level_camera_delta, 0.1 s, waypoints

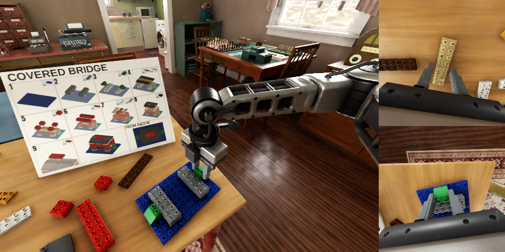R 33 370 271, 0 100 -1, 67 0 -74, 30. L -635 369 72, 0 100 0, 95 0 31, 38. Base. Camera 406, 0 62 79, 100 0 0

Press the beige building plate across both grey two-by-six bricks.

R497506498500500500470 L502518501500502500500 B500500500
